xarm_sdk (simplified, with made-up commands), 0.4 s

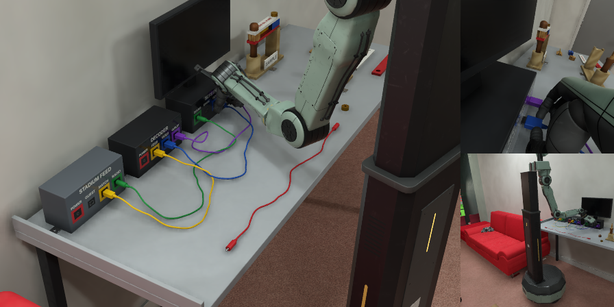R 670 -190 37, 39 4 -92, 18 -98 4, 6, tips 22 38 128, 24 71 131, 8 54 76, -13 52 68. Base. Camera -642 1056 1073, 60 -58 -56, -70 -72 0
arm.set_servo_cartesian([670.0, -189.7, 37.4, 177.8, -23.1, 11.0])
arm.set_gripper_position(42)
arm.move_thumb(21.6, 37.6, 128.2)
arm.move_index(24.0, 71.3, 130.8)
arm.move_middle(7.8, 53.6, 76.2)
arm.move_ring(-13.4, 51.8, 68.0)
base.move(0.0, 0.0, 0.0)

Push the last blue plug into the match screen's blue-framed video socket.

arm.set_servo_cartesian([674.9, -187.4, 37.5, 177.8, -23.2, 9.6])
arm.set_gripper_position(0)
arm.move_thumb(26.6, 65.5, 113.2)
arm.move_index(30.0, 45.3, 112.8)
arm.move_middle(7.8, 53.5, 76.4)
arm.move_ring(-13.4, 51.8, 67.0)
base.move(0.2, 0.0, 0.0)
